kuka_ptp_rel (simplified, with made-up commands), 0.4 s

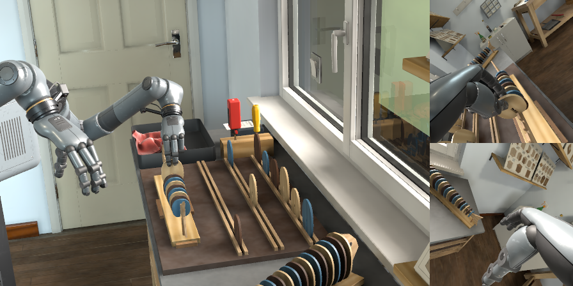R joints 80 61 -42 90 -111 92 -139, 605 -134 1208, 0 0 -100, 100 0 0, 96, tips 17 -13 122, 29 106 123, 6 107 125, -18 107 121. L joints -28 37 52 128 96 -95 -45, 319 457 983, 10 -11 -99, -71 69 -15, 0, tips 16 -40 123, 24 -57 125, 6 -56 124, -13 -42 56. Torso joints 662. Base. Camera 1607 -946 1727, -58 73 -34, 79 61 -5

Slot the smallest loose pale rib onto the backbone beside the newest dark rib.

L: PTP_REL {A1 -0.68, A2 -1.75, A3 -2.62, A4 -0.82, A5 -2.43, A6 1.65, A7 -2.73}
